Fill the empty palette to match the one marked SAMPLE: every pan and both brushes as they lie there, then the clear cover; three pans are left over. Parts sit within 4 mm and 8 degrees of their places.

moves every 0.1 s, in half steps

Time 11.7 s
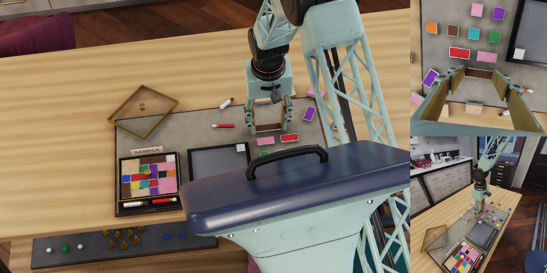C553 R518866529500600500400500490077e535684464

hold
hold
R500500500500500500496
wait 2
R496488497
R491476494
R470464483
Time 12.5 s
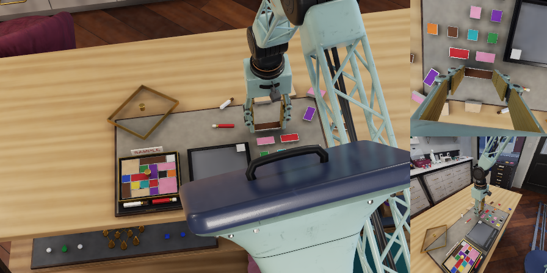C553 R516863528500600500400500490077e535683463

R446464469
R424466455
R413474449
R408486446
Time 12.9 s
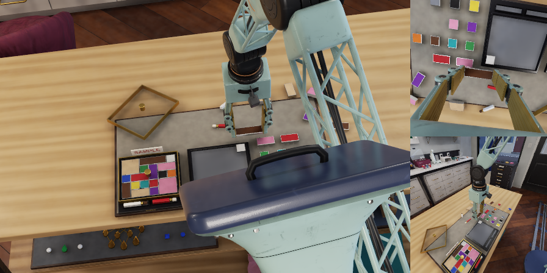C553 R503857520500600501400501490077e526677455

R408494446
R419504450
R434512458498502502500
R456518472
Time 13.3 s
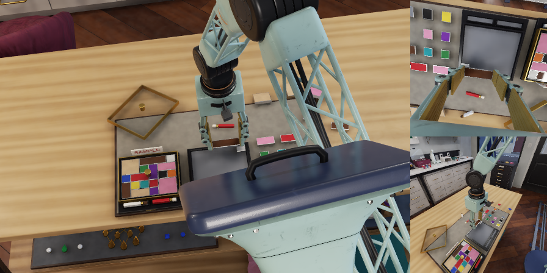C553 R485858509501600501400502491077e515676449

R476518486
R493512495
hold
hold
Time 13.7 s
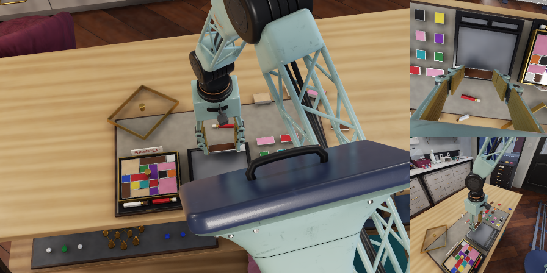C553 R483860508500600500400500491077e513677450

R500500502
hold
R498506500
R500512500
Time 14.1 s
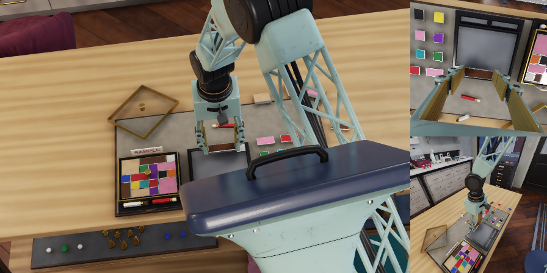C553 R483861508500600500400500491077e513678450

R500514500
R500512500
R504508503
R507504507
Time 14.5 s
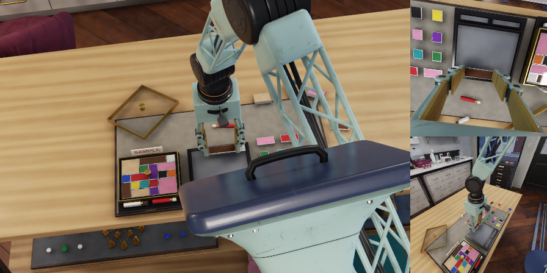C553 R483863509500600500400500491077e512679451

hold
R504500503500500500514
R502502500500500500506
hold
